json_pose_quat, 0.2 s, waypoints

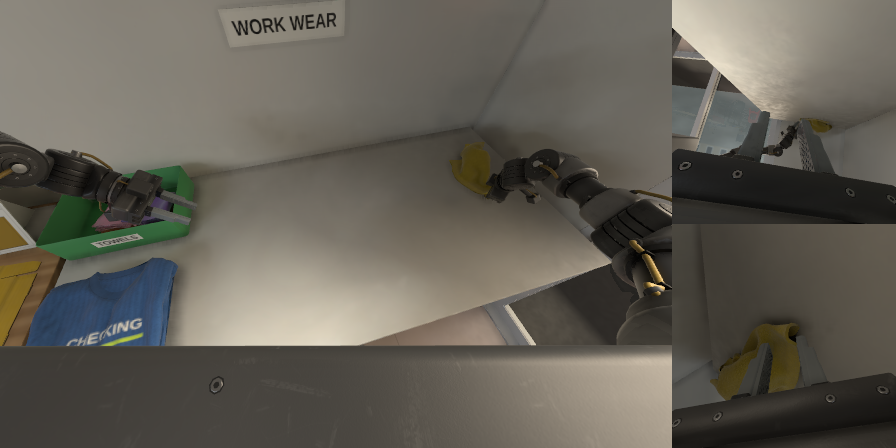R 679 -576 59, 47 -33 -82, -67 47 -57, 30. L 450 360 232, 0 -79 -61, 100 0 0, 34. Base. Head 0 56. Camera 121 0 668, 56 0 -83, 0 -100 0
{"right": {"position": [0.679, -0.576, 0.059], "rotation": [0.136, -0.439, 0.847, -0.267], "gripper": 0.030}, "left": {"position": [0.450, 0.360, 0.232], "rotation": [0.311, 0.636, 0.635, -0.310], "gripper": 0.034}, "base": [0.000, 0.000, 0.000], "head": [-0.001, 0.977]}

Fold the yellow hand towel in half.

{"right": {"position": [0.682, -0.578, 0.057], "rotation": [0.131, -0.440, 0.849, -0.260], "gripper": 0.027}}
